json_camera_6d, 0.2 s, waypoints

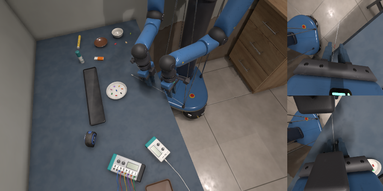R 41 -76 978, 27 58 76, -48 77 -42, 23. L 154 -12 946, 21 59 78, -60 71 -37, 23. Camera 1659, -5 -50 -87
{"right": {"position": [0.041, -0.076, 0.978], "rotation": [0.833, 0.255, -0.492, -0.482, 0.770, -0.417], "gripper": 0.023}, "left": {"position": [0.154, -0.012, 0.946], "rotation": [0.769, 0.387, -0.508, -0.602, 0.706, -0.373], "gripper": 0.023}}

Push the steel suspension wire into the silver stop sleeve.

{"right": {"position": [0.041, -0.075, 0.978], "rotation": [0.833, 0.255, -0.492, -0.482, 0.771, -0.417], "gripper": 0.023}, "left": {"position": [0.157, -0.003, 0.957], "rotation": [0.769, 0.388, -0.508, -0.602, 0.706, -0.373], "gripper": 0.020}}
